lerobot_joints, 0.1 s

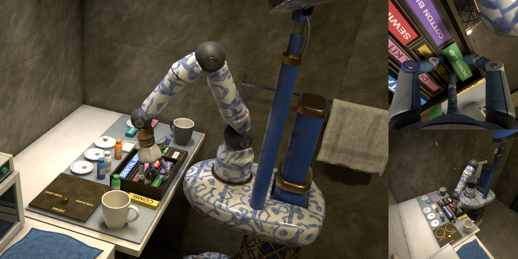R joints -41 22 -21 127 13 47 -110, 327 121 880, -24 -6 -97, -49 87 7, 41, tips 0 -28 145, 28 15 146, -24 11 145. Torso joints 516. Base. Camera -69 1313 1798, 19 -85 -48, -95 -28 11
{"j1.pos": -41.1, "j2.pos": 21.9, "j3.pos": -21.1, "j4.pos": 127.4, "j5.pos": 12.7, "j6.pos": 47.4, "j7.pos": -109.6, "grip.pos": 29, "thumb_x.pos": 0.0, "thumb_y.pos": -28.4, "thumb_z.pos": 144.8, "index_x.pos": 27.8, "index_y.pos": 15.0, "index_z.pos": 146.0, "middle_x.pos": -23.8, "middle_y.pos": 10.9, "middle_z.pos": 144.7, "t1.pos": 516.1, "forward.pos": 0.0, "left.pos": 0.0, "turn_left.pos": 0.0}

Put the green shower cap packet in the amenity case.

{"j1.pos": -41.5, "j2.pos": 20.2, "j3.pos": -21.4, "j4.pos": 127.1, "j5.pos": 11.8, "j6.pos": 49.1, "j7.pos": -108.7, "grip.pos": 30, "thumb_x.pos": 0.0, "thumb_y.pos": -27.8, "thumb_z.pos": 144.7, "index_x.pos": 28.8, "index_y.pos": 16.1, "index_z.pos": 146.3, "middle_x.pos": -23.9, "middle_y.pos": 10.7, "middle_z.pos": 144.9, "t1.pos": 516.1, "forward.pos": -0.1, "left.pos": 0.0, "turn_left.pos": 0.0}
